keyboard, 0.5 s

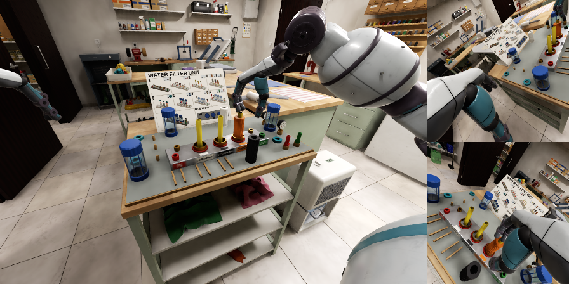R 123 198 539, 0 100 1, -67 -1 74, 53, tips 21 21 153, 34 95 155, 9 95 155. L -445 168 344, 1 100 1, -14 1 -99, 119, tips 21 14 152, 30 -130 154, 6 -130 154. Camera 394, 0 52 85, 100 0 0

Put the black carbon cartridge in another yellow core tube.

R> d16 f44 s43 k1
